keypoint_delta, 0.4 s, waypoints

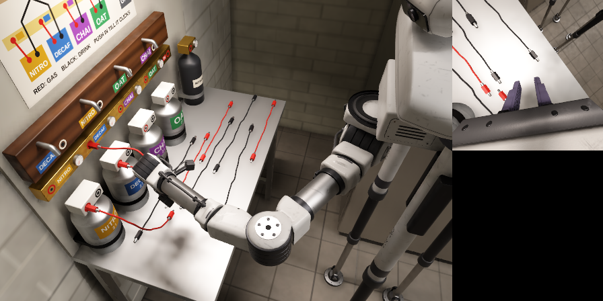R -144 865 594, 36 92 13, 70 -17 -70, 28. Base. Camera 987, -3 73 69, 100 4 0

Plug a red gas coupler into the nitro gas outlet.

R504494483463495531481505553 B500500500
